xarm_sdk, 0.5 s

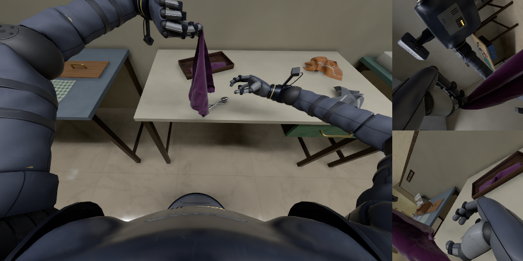R 580 -168 1028, -17 97 -15, 99 17 0, 40, tips 15 20 124, 23 75 125, 6 75 125, -10 40 66, -22 39 60. L 534 -1 1254, -9 -99 -10, 100 -9 0, 0, tips 13 -44 124, 25 -46 124, 7 -52 126, -10 -43 56, -22 -42 51. Base. Head 0 57. Camera 120 0 1401, 54 0 -84, 0 -100 0
right.set_servo_cartesian([580.4, -168.3, 1028.4, -179.3, -81.4, 99.2])
right.set_gripper_position(354)
right.move_thumb(14.9, 19.6, 124.1)
right.move_index(23.5, 74.5, 125.3)
right.move_middle(6.0, 74.7, 125.0)
right.move_ring(-10.1, 40.0, 65.8)
right.move_little(-21.6, 39.3, 59.6)
left.set_servo_cartesian([533.9, -1.4, 1254.1, -179.8, 84.3, 85.1])
left.set_gripper_position(0)
left.move_thumb(13.1, -43.7, 124.1)
left.move_index(24.5, -45.8, 124.2)
left.move_middle(7.0, -52.3, 126.5)
left.move_ring(-10.0, -43.3, 55.7)
left.move_little(-21.9, -42.0, 50.9)
base.move(0.0, 0.0, 0.0)
head.move(0.0, 57.3)

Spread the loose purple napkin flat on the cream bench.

right.set_servo_cartesian([576.7, -164.4, 1028.5, -179.8, -82.0, 104.5])
right.set_gripper_position(353)
right.move_thumb(15.0, 19.4, 124.1)
right.move_index(23.5, 74.6, 125.3)
right.move_middle(6.0, 74.8, 125.0)
right.move_ring(-10.1, 40.0, 65.6)
right.move_little(-20.5, 38.8, 59.1)
left.set_servo_cartesian([517.9, -0.6, 1254.5, -179.6, 84.3, 82.0])
left.move_thumb(18.8, -72.0, 110.5)
left.move_index(18.7, -33.7, 118.1)
left.move_middle(4.4, -35.2, 116.8)
left.move_ring(-10.1, -43.6, 55.6)
left.move_little(-21.4, -41.8, 51.4)
base.move(0.2, 0.0, 0.0)
